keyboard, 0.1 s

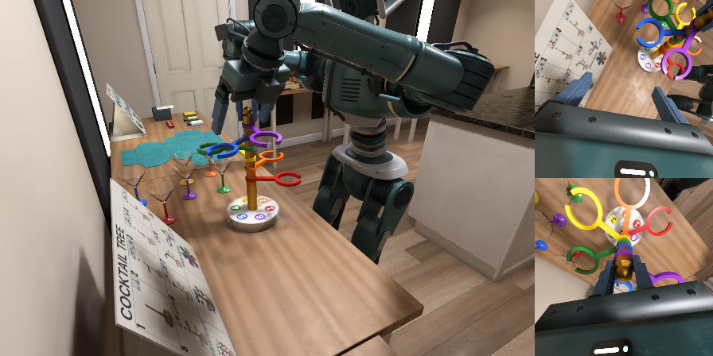R -60 226 823, -1 100 -1, 98 1 -20, 30. L -54 162 562, -33 87 37, 75 0 66, 100. Base. Camera 566, -1 46 89, 100 2 0

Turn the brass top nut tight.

R> a1 e2 x29
